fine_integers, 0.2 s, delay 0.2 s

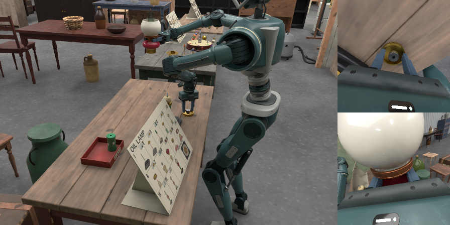R 656 -81 401, 27 96 -1, 96 -27 1, 53. L 356 -12 29, 0 0 -100, -65 -76 0, 46. Base. Camera -212 1355 805, 40 -78 -48, -89 -46 1
65646,-8077,40086,-14127,-10859,-14076,5313,35630,-1189,2890,-29465,10840,-19,4589,0,0,0

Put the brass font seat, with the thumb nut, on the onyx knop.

65612,-8069,40267,-14104,-10850,-14096,5000,35596,-1284,2990,-29462,10839,-39,8389,1,-2,0
